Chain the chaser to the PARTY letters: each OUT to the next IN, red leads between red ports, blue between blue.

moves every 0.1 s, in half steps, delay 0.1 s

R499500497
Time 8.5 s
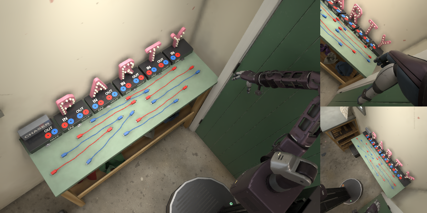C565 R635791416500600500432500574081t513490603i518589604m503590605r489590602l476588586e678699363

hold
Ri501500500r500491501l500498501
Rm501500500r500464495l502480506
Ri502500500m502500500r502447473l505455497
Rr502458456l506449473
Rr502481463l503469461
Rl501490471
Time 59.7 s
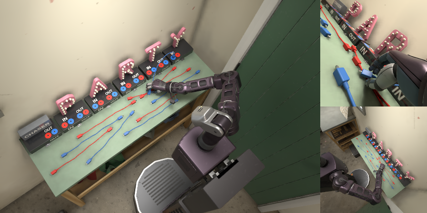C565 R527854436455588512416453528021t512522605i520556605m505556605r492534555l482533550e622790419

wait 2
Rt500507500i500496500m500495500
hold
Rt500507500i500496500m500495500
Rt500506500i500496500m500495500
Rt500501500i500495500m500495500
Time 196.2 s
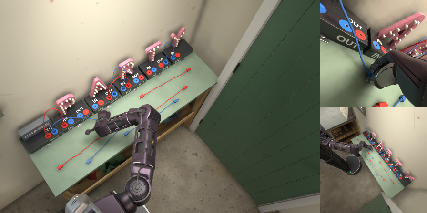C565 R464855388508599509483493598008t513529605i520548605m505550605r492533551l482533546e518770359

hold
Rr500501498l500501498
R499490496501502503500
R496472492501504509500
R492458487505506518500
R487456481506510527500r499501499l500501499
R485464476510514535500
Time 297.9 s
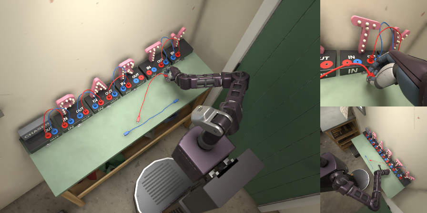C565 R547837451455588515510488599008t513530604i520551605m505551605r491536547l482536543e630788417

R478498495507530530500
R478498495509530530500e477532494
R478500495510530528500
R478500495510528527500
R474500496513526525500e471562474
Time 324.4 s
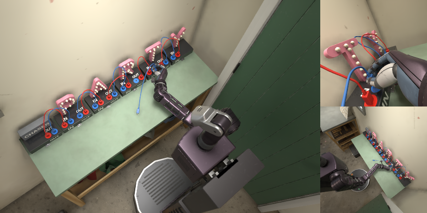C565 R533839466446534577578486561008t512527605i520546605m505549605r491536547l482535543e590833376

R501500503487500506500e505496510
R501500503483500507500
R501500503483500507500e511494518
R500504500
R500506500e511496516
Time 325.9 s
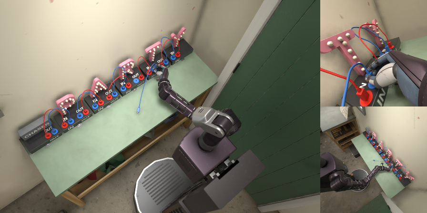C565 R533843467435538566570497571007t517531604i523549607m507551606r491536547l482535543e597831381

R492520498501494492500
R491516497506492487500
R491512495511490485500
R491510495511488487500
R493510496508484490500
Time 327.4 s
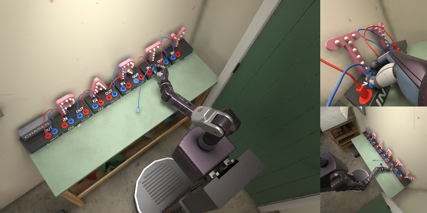C565 R533843467432532566566488574007t516531604i523549607m506551606r491536547l482535543e599831380

R491528495496516499500
R491524497496510499500
hold
hold
R496510499498500499500t499513495i497488496m499490496
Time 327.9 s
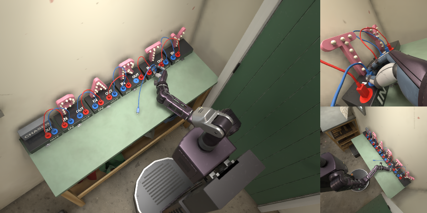C565 R533844466438531572573488567007t516532604i522550607m505552606r491536547l482535543e595832379

R498500499500500500500t500504499i499496499m500496499
R498498499t500499500i500501500m500501500
R501498496t500497500i500504500m500503500
R511492478501494498500t500496500i500506500m500505500
R524484458500488494500t499492500i500509498m500506499r500499503l500500502
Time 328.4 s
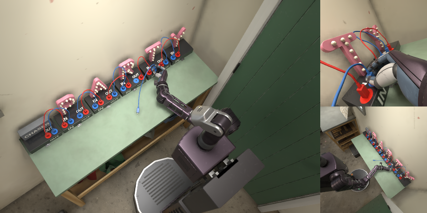C565 R533843466438531572573488568012t516529604i522553607m505555606r491536547l482535543e597833377

R527480444499478489500t498495500i498505499m500503499l500499503
R522480440499470485500t498497500i498501499m500499499r500498506l501498505e588494489
R510484444499464483500l500499503e587484503
R502488448500462481500i499498500r500500503l500500503e582478514
R498490455502462480500t499499501r500500502l500500501
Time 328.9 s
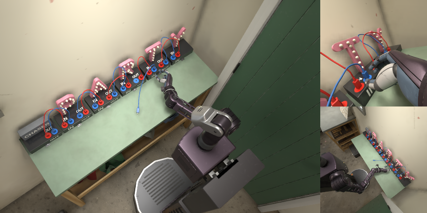C565 R538839453428539557554482582021t513523604i520557605m505557605r491534553l482533547e616831375

R495492458504462480500r500500502l501500502
R492492461506462481500
R491494463506462481500r500500501
R489494463508460482500
R488494465508460484500e544458544
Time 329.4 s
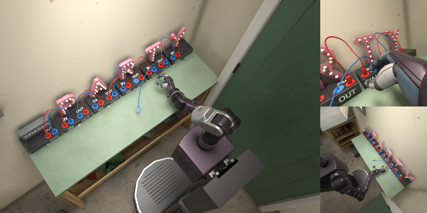C565 R536838442421550534523472593022t513522605i520556606m505557605r491534555l482533550e629823382

R486496466508462484500e538456546
R485496468508462484500
R483496467506462483500
R482496467506460483500
R481496468505460485500
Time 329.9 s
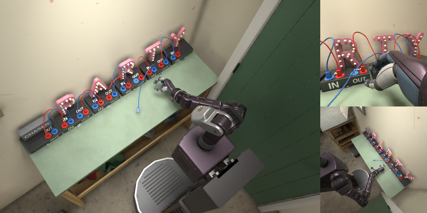C565 R533837433421560512487465593022t513522605i520556606m505557605r491534555l482533550e636813393

R478498470505460485500
R478498472503462484500
R475500473504462482500
R475500475504462482500
R474500477502460482500
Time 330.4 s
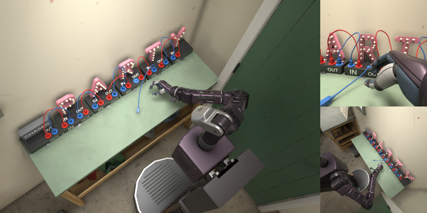C565 R528837426429570490454466582022t513522605i520556606m505557605r491534555l482533550e634802406

R472500476502460482500
R471502478502462482500
R471502480502462480500
R470502482503462478500
R470502482505462478500
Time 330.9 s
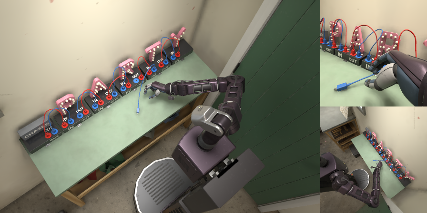C565 R522838420448580471425474561022t513522605i520556606m505557605r491534555l482533550e624787420

R471504480507464479500
R471506480506464481500
R471506480508462482500
R472506482510462482500
R474510483513462481500
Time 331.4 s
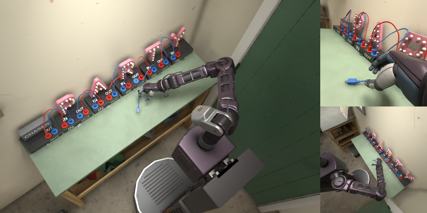C565 R515840415472588463407485534022t513522605i520556606m505557605r491534555l482533550e602767430

R478516484514462483500
R483518486514464488500
R490514491509476492500
hold
hold
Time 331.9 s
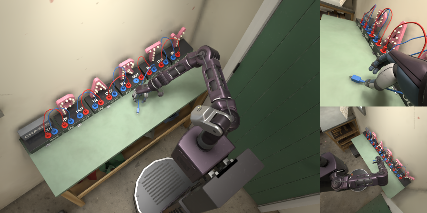C565 R511844413490594466401492507022t513522605i520556606m505557605r491534555l482533550e582754429

hold
hold
R496514480515502499500
R496530467528502497500e544570508
R499542466533504496500e543588504
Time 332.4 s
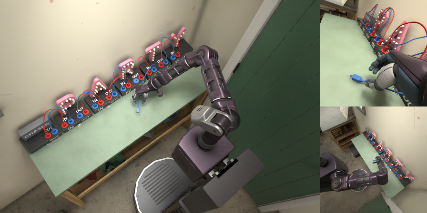C565 R511846411491595472401493507022t513522605i520556606m505557605r491534555l482533550e586761429

R495542475526504498500e527580496
R495538484517502499500
R496530492
R499518496504500499500
hold
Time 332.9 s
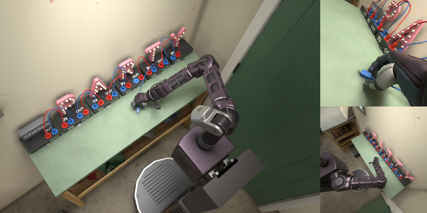C565 R511854408492599487401493508022t513522605i520556606m505557605r491534555l482533550e589774428

hold
hold
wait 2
R498498499
hold
hold
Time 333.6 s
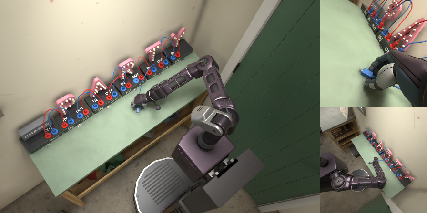C565 R511855408493599488401494508022t513522605i520556606m505557605r491534555l482533550e589774428

hold
Rt500507500i500494500m500495500
R501500498
Rt500507500i500494500m500495500
Rt500507500i500495500m500495500
Rt500501499i500499499m500495500
Rm500495500
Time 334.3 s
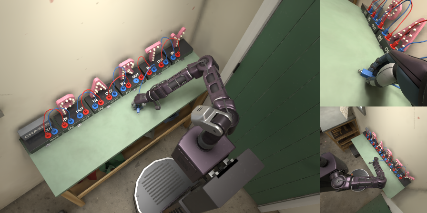C565 R511855408493599488401493508010t512528606i520551606m506550606r491534555l482533550e589774428

Rt501510497i499494498m500498499
Rt502518495i499491498m499497498r500500498l500500499
Rt502524492i498488497m499494496l500500498
Rt503523491i498487496m499492495r500500497
Rl501500498
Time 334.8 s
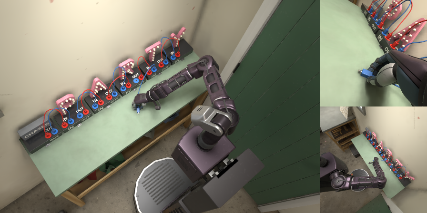C565 R511855408493599488401493508007t512531605i521551606m505550605r492534554l482533548e589774428

Rr500500498l501501498
Rm500491496r500500498
Rr500500498l500500498
hold
Rr500500498l500500498
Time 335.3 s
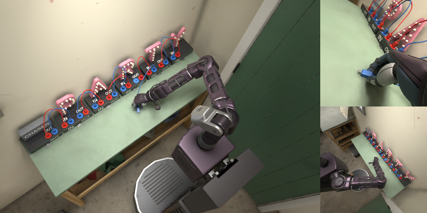C565 R511855408493599488401493508007t511531605i522550606m506550605r492534550l482534545e589774428

R501488498502498501500
R502470501504494499500
R504456506510486501500r500501499l500501499
R508454509518476502500
R511462512525470502500
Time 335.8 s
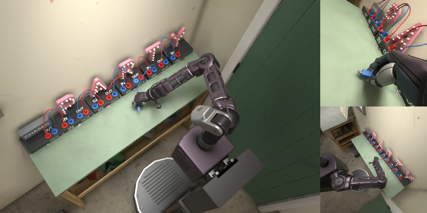C565 R511849409493599492400493501007t511531605i522550606m506550605r492534548l482534544e589767430

R511470512528468503500
R511478512528466505500r500501499
R512482514527466507500
R514484515527466507500
R514488515527468509500
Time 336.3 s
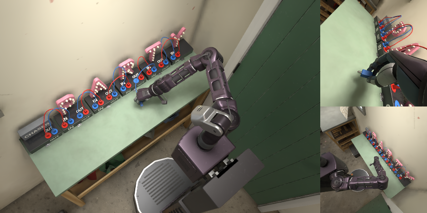C565 R514843413488598512404492472007t511531605i522550606m506550605r492535547l482535543e591758430

R514488515526468511500
R513490517527470515500
R513490519526472517500
R512490521527474519500
R510490522529478522500
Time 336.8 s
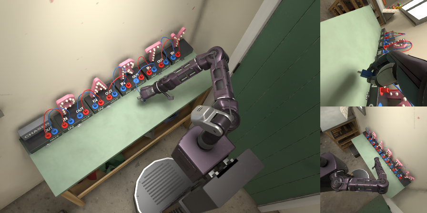C565 R517840419471591529416490447007t511531605i522550606m506550605r492535547l482535543e599760430

R509490524530482525500
R506492527531488527500
R503492528531494527500
R500494532531502527500
R496494532530508529500
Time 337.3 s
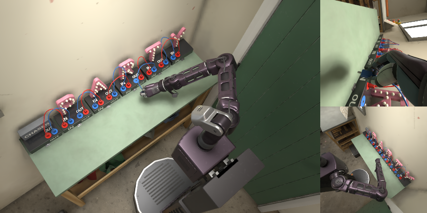C565 R518838426450573546425489435006t511531605i522550606m506550605r492535547l482535543e614773427

R490496537530512529500
R484498543530514529500
R473500550531512527500
R462506557529510526500
R460510556523506520500
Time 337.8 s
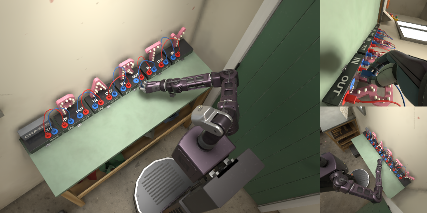C565 R514836438441546566422487439006t511531605i522550606m506550605r492535547l482535543e618796418

R463514549517502514500
R472510533510500508500
R485504514
R495498503
hold
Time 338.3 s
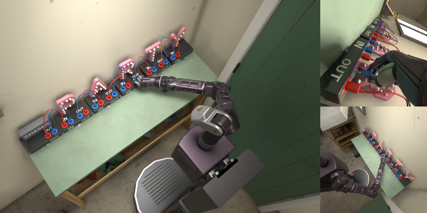C565 R507838447438534571422487439006t510531605i522550606m506550605r492535547l482535543e613807412

hold
R497500497496500507500
R498504499492500512500
R501506498487500513500
R502506501489500513500e494540462
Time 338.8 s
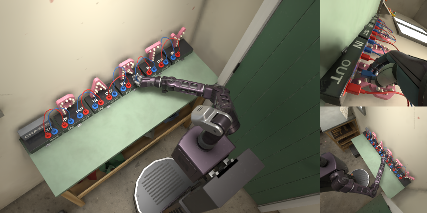C565 R507839447436534569423479440006t510531605i522550606m506550605r492535547l482535543e613812408

R500506500493500508500
R501510498
R499510497
R499514497
R498512499
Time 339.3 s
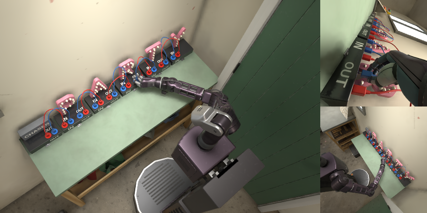C565 R507841447435533568424474440006t510531605i522550606m506550605r492535547l482535543e611816403

R500510500
R500510500498500499500
R500508500
hold
hold
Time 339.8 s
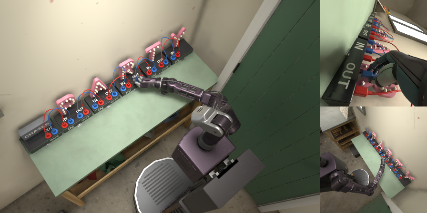C565 R507842447435533568424474440006t509532604i522550606m506551606r492535547l482535543e611817403

R501510503500506500500
R501514503498512499500t506522491i496488495m499489495r500501499
R499520502498518499500
R499522502499520497500
R500526500501520498500
